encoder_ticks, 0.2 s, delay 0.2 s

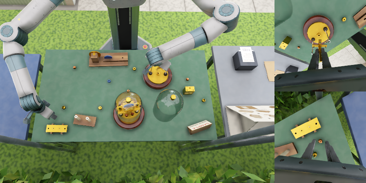R joints 73 55 -84 70 -97 79 -123, 665 -513 42, 0 0 -100, -66 -75 0, 40. L joints 102 24 -113 108 110 -91 33, 480 161 172, -31 31 -90, -71 -71 0, 11. Torso joints 736. Base. Camera 987 -85 1189, -33 8 -94, 14 99 3
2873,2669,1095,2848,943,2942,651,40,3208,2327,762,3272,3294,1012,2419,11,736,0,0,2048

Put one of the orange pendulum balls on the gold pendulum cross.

2872,2669,1095,2848,943,2941,650,40,3144,2314,730,3253,3228,1060,2425,0,737,0,0,2048
